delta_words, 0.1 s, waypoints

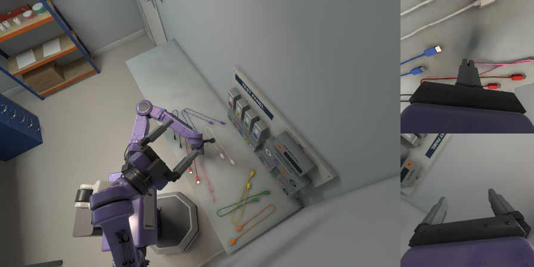R -103 449 212, 62 16 77, -50 -68 55, 94. L -128 1190 466, 7 100 -1, -2 -1 -100, 3. Base. Camera 1235, -10 89 45, 99 12 0

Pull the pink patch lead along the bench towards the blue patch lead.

R right 1 near 1 tipaway 0 L right 1 down 18 away 21 tipaway 1 tipleft 4 open 1 B500500500
